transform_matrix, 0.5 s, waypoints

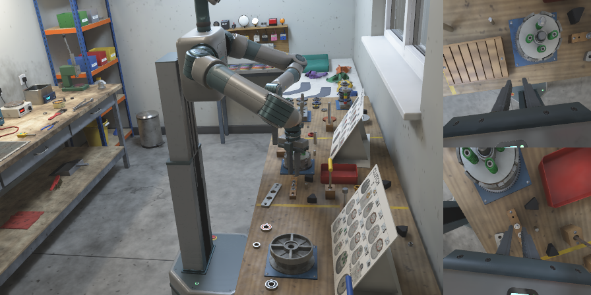R 440 -182 66, -1 0 -100, 86 -51 -1, 23. L 338 79 109, 0 -1 -100, 0 -100 1, 29. Base. Camera 543 -1889 953, -22 89 -40, 98 20 -10
right matrix: 0.508 0.862 -0.007 0.440 0.862 -0.508 0.005 -0.182 0.001 -0.008 -1.000 0.066; gripper: 0.023
left matrix: 1.000 0.000 -0.001 0.338 0.000 -1.000 -0.007 0.079 -0.001 0.007 -1.000 0.109; gripper: 0.029
base: 0.000 0.000 0.000

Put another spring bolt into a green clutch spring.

right matrix: 0.397 0.918 -0.003 0.439 0.918 -0.397 0.000 -0.180 -0.001 -0.002 -1.000 0.035
left matrix: 1.000 0.000 -0.001 0.338 0.000 -1.000 -0.007 0.080 -0.001 0.007 -1.000 0.109
